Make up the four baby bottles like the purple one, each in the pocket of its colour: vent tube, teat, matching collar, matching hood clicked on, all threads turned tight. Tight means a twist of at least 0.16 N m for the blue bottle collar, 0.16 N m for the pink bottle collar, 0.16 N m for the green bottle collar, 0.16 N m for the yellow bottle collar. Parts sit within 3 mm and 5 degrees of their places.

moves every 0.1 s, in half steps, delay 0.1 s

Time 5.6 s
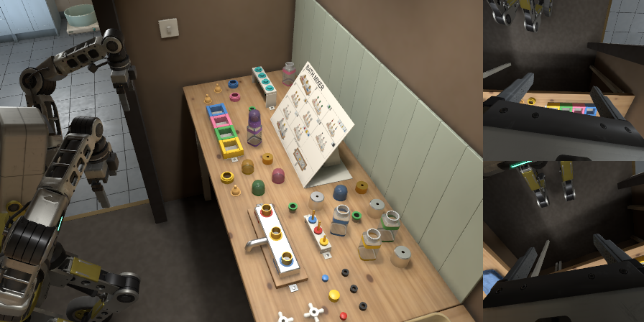C544 R400703435500600500492500600110e387663366 L394696533500600500492500600110e329669522

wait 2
L500500502500500498500
L499502506499498496500
L498504509497498493500
L498504511496498489500
L499506515495498487500
L499508516493498485500
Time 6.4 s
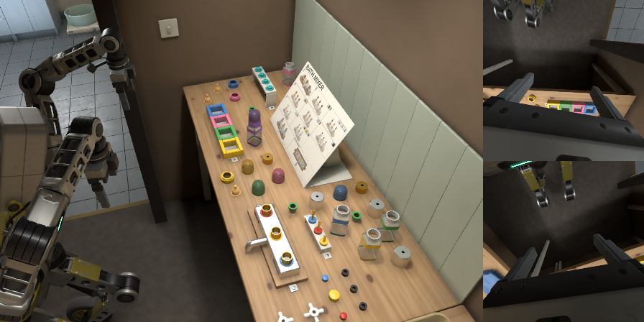C544 R400703435500600500492500600110e387663366 L394697535507600498491502600110e325673525

L499508516492498481500
L501510518492498479500
L505510517492498477500
L509512517489498474500e476550533
L513510514488498472500e476558535
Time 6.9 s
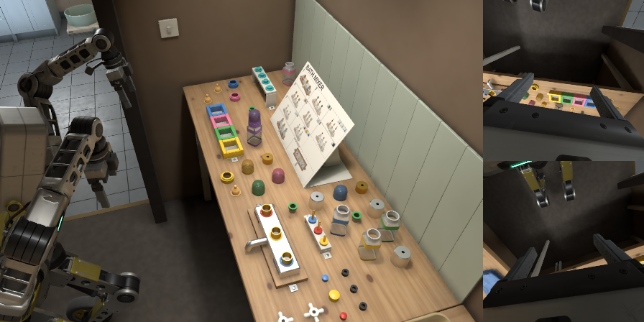C544 R400703435500600500492500600110e387663366 L395699540526596491491512599110e318683532

L518510511488500470500e482562536
L525508503486502468500e488564535
L532504498485504466500e496566533
L535502491486506468500e504568532
L535502483484508470500e514570532
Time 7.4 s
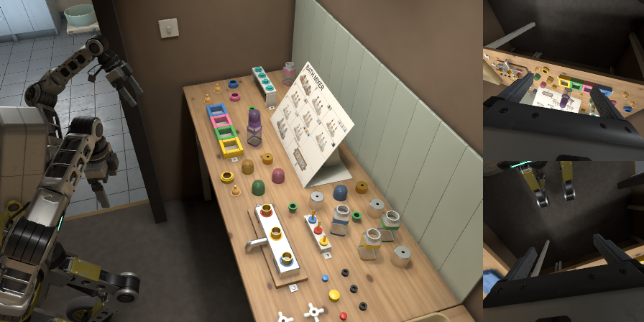C544 R400703435500600500492500600110e387663366 L401701541553582478498527596110e316701542

L536504475483512473500e520568529
L536506465483516477500e527564525
L536506452484520481500e539556523
L534508443485524487500e545552520
L533518437487524494500e550544517
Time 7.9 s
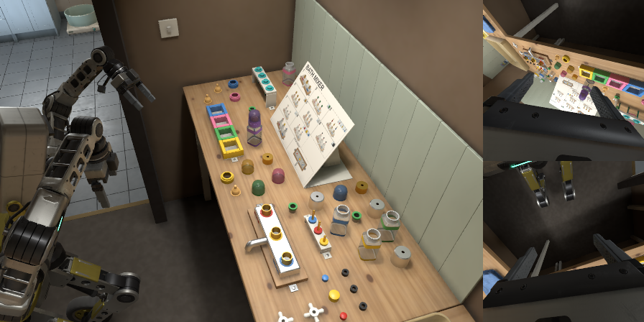C544 R400703435500600500492500600110e387663366 L410703533564566461516539591110e322715547

L534532434487522505500e554536514
L534542434487518517500e559526509
L532548435490514524500e562518505
L528550434495510525500e560512503
Re502500500 L524548432499510527500e553500500
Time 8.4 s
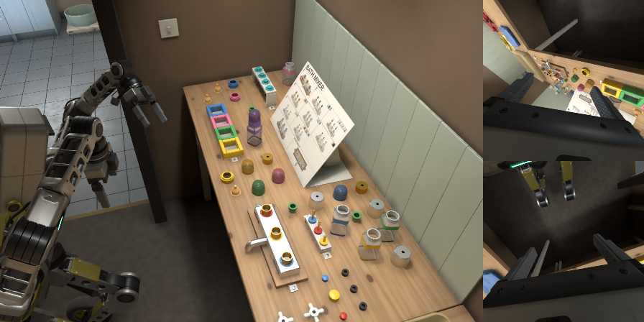C544 R400703435500600500492500600110e387663366 L419711516550564442529551581110e337723551

L518546433503510528500e552490494
L516544426510510529500e560482493
L513542430513508528500e555476491
L506538444517506523500e545470489
L499534453518504521500e539468489
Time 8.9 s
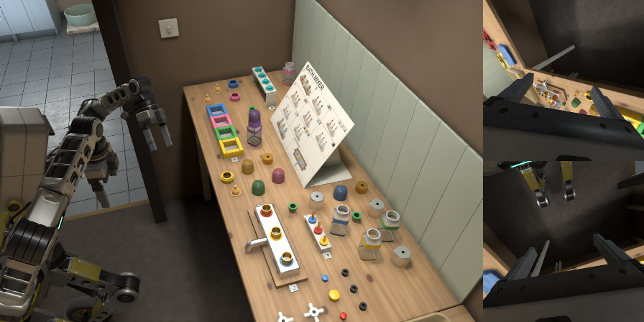C544 R400703435500600500492500600110e387663366 L424724496526578443521553582110e354719549

L498532460520502521500e536466487
L496530466522500520500e532462486
L493528475524496518500e526460485
L493526485525494516500e519456484
L492522491525494514500e515456483
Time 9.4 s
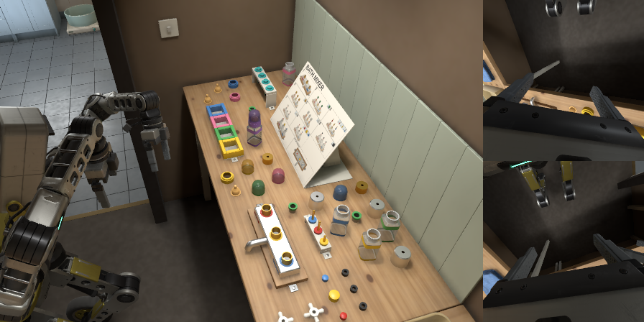C544 R400703435500600500492500600110e387663366 L423733487511591461512538592110e362708545

L491520498525494512500e511460484
L493518503522492510500e507462484
L491514508522490508500e503462485
L492512510522490506500e499464486
L492508512519490504500e499470486
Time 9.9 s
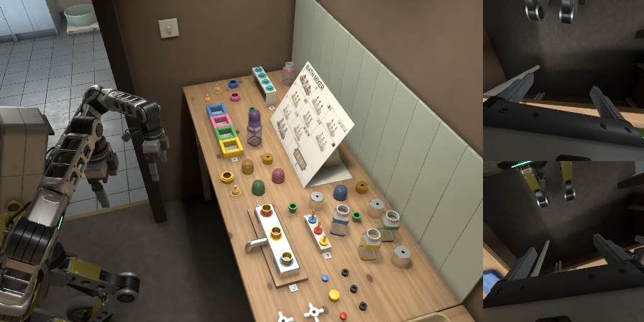C544 R400703435500600500492500600110e387663366 L421738487504598483502517598110e364698540

L492506514517492505500e497472486
L492506514515492505500e498474488
L494504513513492504500e496480491
L496502511511494502500e497484493
L498500509506496501500e497488494
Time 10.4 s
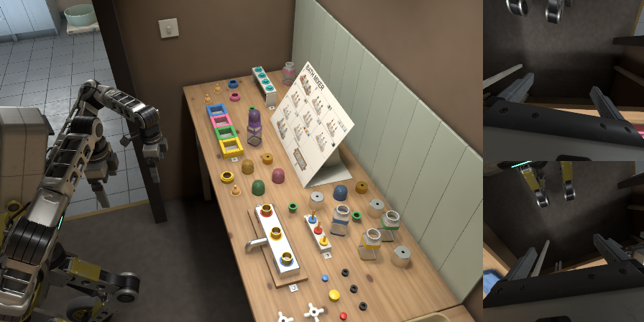C544 R400703435500600500492500600110e387663366 L419739491500600497494503600110e363692537

L499500504504498501500e497492496
L498502502e500496498
hold
hold
hold
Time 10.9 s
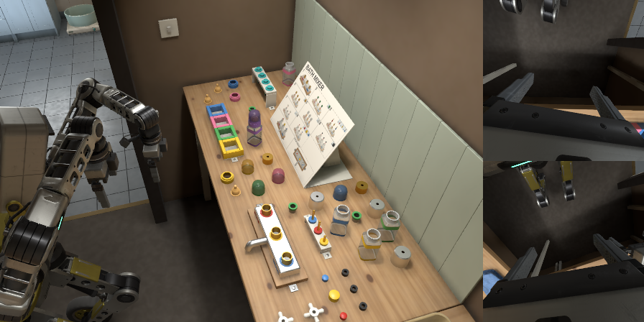C544 R400703435500600500492500600110e387663366 L418739492500600500493500600110e363691537

R504500489 L500488500
R508500476 L500472498
R515500452 L502448491
R521500431e501508439 L503428483
R529500407e499512421 L507410460
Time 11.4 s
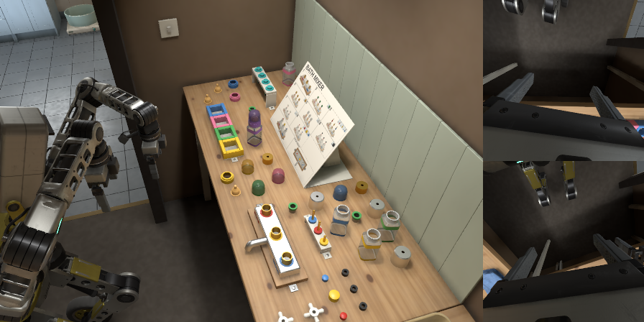C544 R402703428500600500492500600110e388664357 L419731491500600500493500600110e363687534

R534498392e499520409 L510404437
R539500385e497528407 L514416412
R539500385e493532412 L517436395
R538500387e491536418 L519454386
R538500387e488538425 L520468380
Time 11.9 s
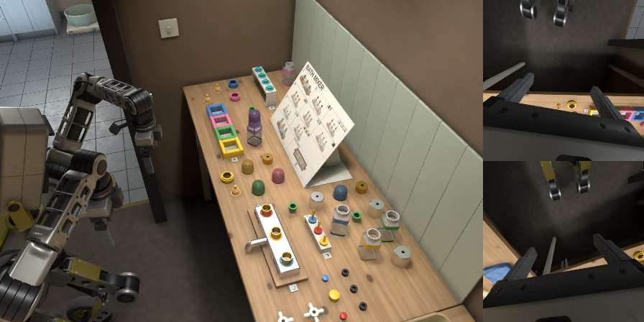C544 R412703398500600501492499600110e386672332 L422710469500600500493500600110e373672514

R537500385e487540431 L519480376
R538500387e486540438 L520488378
R534500400e487534452 L518494391
R527500417e483524465 L515498410
R519498441e484510479 L510500435
